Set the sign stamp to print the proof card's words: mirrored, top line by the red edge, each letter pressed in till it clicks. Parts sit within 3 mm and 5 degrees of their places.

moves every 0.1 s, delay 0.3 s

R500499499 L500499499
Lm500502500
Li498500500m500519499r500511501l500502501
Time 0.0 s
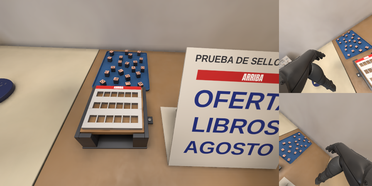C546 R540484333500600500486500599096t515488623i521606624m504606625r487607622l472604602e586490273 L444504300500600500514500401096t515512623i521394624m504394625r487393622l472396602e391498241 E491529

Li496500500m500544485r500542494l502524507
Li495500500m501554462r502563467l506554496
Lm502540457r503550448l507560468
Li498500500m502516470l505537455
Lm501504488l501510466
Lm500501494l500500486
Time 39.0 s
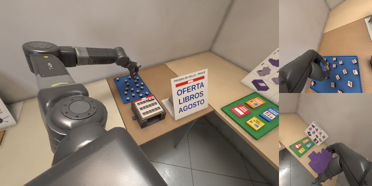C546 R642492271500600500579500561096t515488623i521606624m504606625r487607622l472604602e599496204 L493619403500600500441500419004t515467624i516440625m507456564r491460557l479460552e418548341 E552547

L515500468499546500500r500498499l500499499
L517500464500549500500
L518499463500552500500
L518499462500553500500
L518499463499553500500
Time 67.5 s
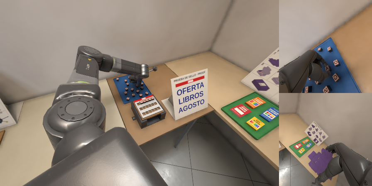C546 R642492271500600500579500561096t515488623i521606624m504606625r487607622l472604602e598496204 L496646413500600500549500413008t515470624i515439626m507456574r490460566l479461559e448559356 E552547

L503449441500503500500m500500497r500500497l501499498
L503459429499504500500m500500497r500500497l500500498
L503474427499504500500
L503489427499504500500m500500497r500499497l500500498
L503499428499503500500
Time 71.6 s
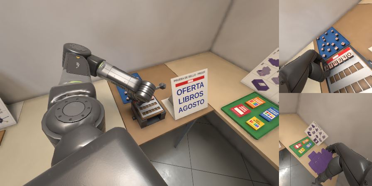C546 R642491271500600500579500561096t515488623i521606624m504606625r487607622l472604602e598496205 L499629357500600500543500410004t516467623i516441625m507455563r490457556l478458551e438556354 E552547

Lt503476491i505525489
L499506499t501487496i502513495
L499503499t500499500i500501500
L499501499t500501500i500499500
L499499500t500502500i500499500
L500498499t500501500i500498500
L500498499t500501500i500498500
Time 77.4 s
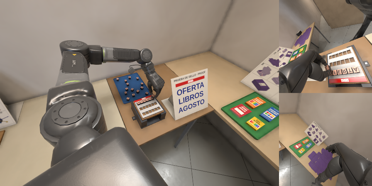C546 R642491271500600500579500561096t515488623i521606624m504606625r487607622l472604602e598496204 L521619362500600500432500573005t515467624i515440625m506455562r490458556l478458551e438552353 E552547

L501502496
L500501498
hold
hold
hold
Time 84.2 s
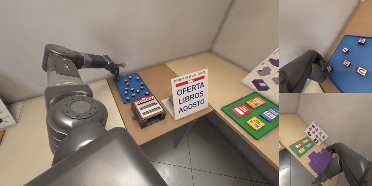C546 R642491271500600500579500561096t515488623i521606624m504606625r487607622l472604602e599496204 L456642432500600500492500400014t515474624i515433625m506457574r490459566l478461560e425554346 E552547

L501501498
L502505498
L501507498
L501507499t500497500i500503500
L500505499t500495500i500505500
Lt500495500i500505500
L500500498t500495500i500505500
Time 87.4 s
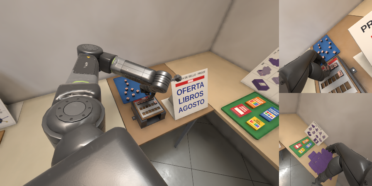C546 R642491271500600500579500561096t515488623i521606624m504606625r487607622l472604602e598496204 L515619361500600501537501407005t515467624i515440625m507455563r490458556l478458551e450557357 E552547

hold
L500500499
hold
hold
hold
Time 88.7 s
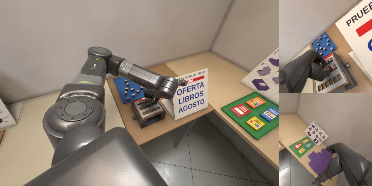C546 R642491271500600500579500561096t515488623i521606624m504606625r487607622l472604602e598496205 L520623355500600500542500409005t515467624i515440625m507455563r490458556l478458551e458561358 E552547

L499504498
L500503498
L500503499
hold
L499500499
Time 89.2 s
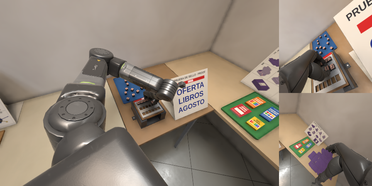C546 R642491271500600500579500561096t515488623i521606624m504606625r487607622l472604602e598496204 L520626355500600500544500410005t515467624i515440625m507455563r490458556l478458551e459562358 E552547

hold
hold
Lt502486495r500499500
hold
hold
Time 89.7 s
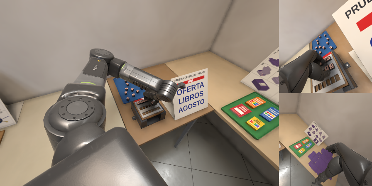C546 R642491271500600500579500561096t515488623i521606624m504606625r487607622l472604602e598496205 L520627355500600500544500410005t515467624i516440625m507455563r490458556l478458551e459563358 E552547

hold
hold
L499502499t503482494i503517494
L499506499t503481493i503518493
L499508499
L499509499
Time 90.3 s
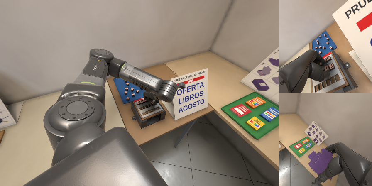C546 R642491271500600500579500561096t515488623i521606624m504606625r487607622l472604602e598496205 L520627355500600500544500410005t515467624i516440625m507455563r490457556l478458550e459563358 E552547

L499509499t502479493i503519493
Lt503477492i504520492
Lt502476491i504523490
hold
hold
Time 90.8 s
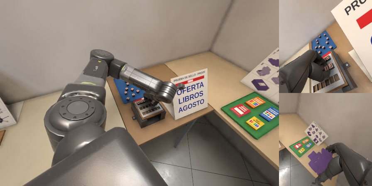C546 R642491271500600500579500561096t515488623i521606624m504606625r487607622l472604602e598496205 L520629356501600501544501410004t515467624i516440625m507455563r490457556l478458550e459564359 E552547

L501504500t499488496i498513495
L501501500t498500500i498501500
L501500500t499501500i499499500
L500498500t499501500i500498500
Lt500501500i500498500
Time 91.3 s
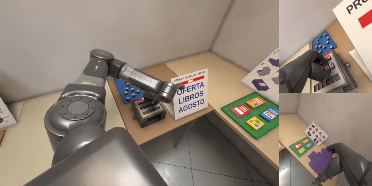C546 R642491271500600500579500561096t515488623i521606624m504606625r487607622l472604602e599496205 L520628356500600501544501410005t517468624i519440625m507455563r490457556l478458550e460564358 E552547

L500496499t500501500i500498500
L500491498
L500485499t500501500i500498500e499492501
L498480504t500502500i499497500m500500502r500501501l500501501e495488501
L495478512500501500500i498497500m500501506r500500503l501503503
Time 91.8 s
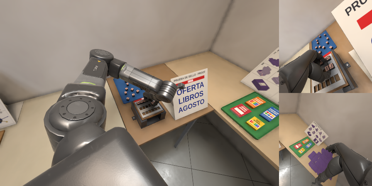C546 R642491271500600500579500561096t515488623i521606624m504606625r487607622l472604602e598496205 L520628355500600500544500410009t516471624i519437625m507455563r490457556l478458550e459563358 E552547

L491485528500502500500t499502500i497498500r500502506l500501504
L486493545500503500500i497498500m500500506r500501503l500501503
L481498560500503500500i498499500m500500506r500503504l501500505
L479499567500503500500m500500502r500502504
L478501572501504500500m500500502l501500504
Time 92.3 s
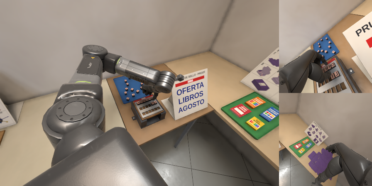C546 R642492271500600500579500561096t515488623i521606624m504606625r487607622l472604602e598496204 L517620363500600500542500409013t515473624i517434625m507456568r490459560l478460554e454559358 E552547

L478505571501504499500m500500502
L478513571501504499500r500499501e494498498
L478522571501504500500r500499501e503500501
L480530569501504500500
L481535566501504500500
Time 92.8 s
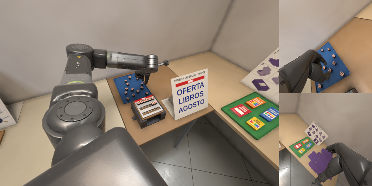C546 R642491271500600500579500561096t515488623i521606624m504606625r487607622l472604602e598496204 L507622398500600499537499407014t515473624i515433625m507456574r490461565l479461559e442556354 E552547

L484534554502503500500
L488529539502502500500
L494519521
L498510507501501499500
L500503500
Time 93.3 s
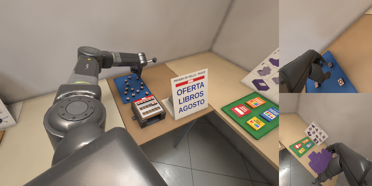C546 R642491271500600500579500561096t515488623i521606624m504606625r487607622l472604602e598496204 L498636429500600499531499405014t515473624i515433625m507456574r490460566l479461559e449560356 E552547

hold
hold
hold
hold
hold
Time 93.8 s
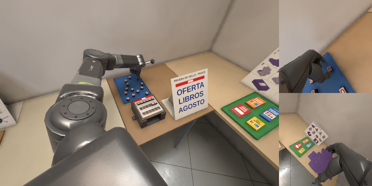C546 R642491271500600500579500561096t515488623i521606624m504606625r487607622l472604602e598496204 L496642435500600500530500405014t515473624i515433625m507456574r490460566l479461559e453563357 E552547

L501498498
hold
hold
hold
hold
hold
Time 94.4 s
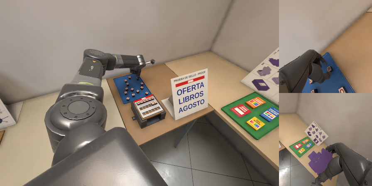C546 R642491271500600500579500561096t515488623i521606624m504606625r487607622l472604602e598496204 L497642434500600500530500405014t515473624i515433625m507456574r490460566l479461559e453563357 E552547

hold
L500501499500500501500
L500503499
L500506498
L500506498t500498500i500503500
L500505498t500496500i500505500
L500502499i500505500
L500500499t500496500i500505500
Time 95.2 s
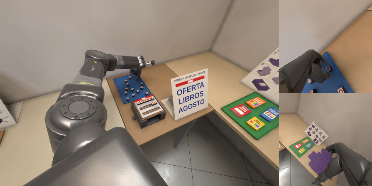C546 R642491271500600500579500561096t515488623i521606624m504606625r487607622l472604602e598496204 L497644434500600500530500405014t515473624i515433625m507456574r490460566l479461559e454564357 E552547

Lt500497500i500504500
Lt500499500i500501500
Lt500496499i501506498m500500499
L500494499t501491497i502511496m500500497r500500497l500500498
L500487498t501487496i502514495
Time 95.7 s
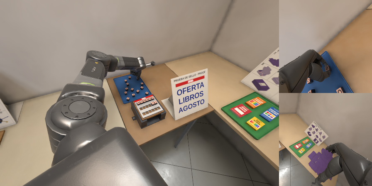C546 R642491271500600500579500561096t515488623i521606624m504606625r487607622l472604602e598496204 L497646435500600500530500405007t515469624i515438626m507456574r490460566l479461559e455565357 E552547

L501472493m500500497r500500497l501500497
L503459484t501487496m500500497r500500497
L507449467500499500500i502513496m500500497l501499498
L511448450500498500500m500500497r500500497l500500498
L515459435499497500500e475484493
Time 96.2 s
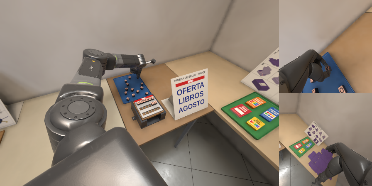C546 R642491271500600500579500561096t515488623i521606624m504606625r487607622l472604602e598496204 L497639433500600500530500405005t515468624i516440625m507456571r490460563l479461557e453563356 E552547

L517474427499497500500m500500497r500499497l500500498e484489495
L518488423499497500500
L518495423499496500500m500500497r500499498l500499498
L518499423499496500500
L518500423499497501500m500499498r500499499l500499498
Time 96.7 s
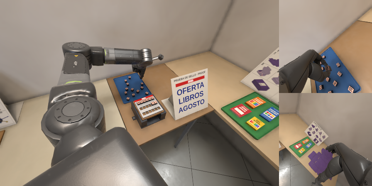C546 R642491271500600500579500561096t515488623i521606624m504606625r487607622l472604602e598496204 L504619405500600501533501406005t515468624i516440625m507456566r490460558l479460554e440554354 E552547

L518501424499497501500
L517503429499497500500e532508509
L513506443499497500500r499499499l500499499e531507508
L509507459
L505507477
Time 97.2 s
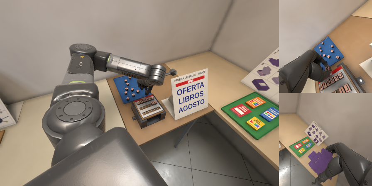C546 R642491271500600500579500561096t515488623i521606624m504606625r487607622l472604602e598496205 L513619367500600501539501408005t515468624i516440625m507455563r490458557l478459551e445556355 E552547

L502504490
L500502497
hold
hold
hold
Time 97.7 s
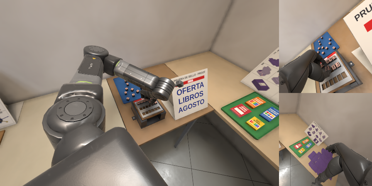C546 R642491271500600500579500561096t515488623i521606624m504606625r487607622l472604602e598496205 L516622353500600500541501409006t515468624i516440625m507455563r490458556l478458551e455560358 E552547

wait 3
L499502499500498500500
L499505500500496500500
L499507500
L499506499
L500505499
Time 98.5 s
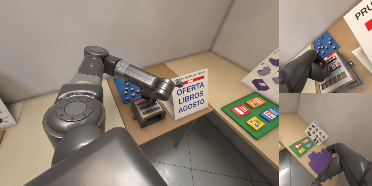C546 R642491271500600500579500561096t515488623i521606624m504606625r487607622l472604602e598496204 L516623353500600500542500409006t515468624i516440625m507455563r490458556l478458551e455560358 E552547

L500504499
L500503499
L499503498
hold
hold
